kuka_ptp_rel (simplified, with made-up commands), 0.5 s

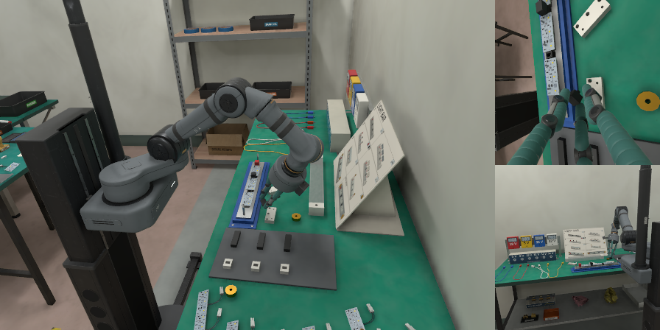R joints -45 55 48 84 -13 93 13, 473 133 67, -43 33 -84, 80 56 -18, 26. Torso joints 797. Base. Camera 600 -778 734, -17 85 -50, 98 16 -7

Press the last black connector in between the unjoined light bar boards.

PTP_REL {A1 -14.19, A2 -3.31, A3 -1.04, A4 0.45, A5 -7.62, A6 0.37, A7 47.36}
GRIP(22.6)
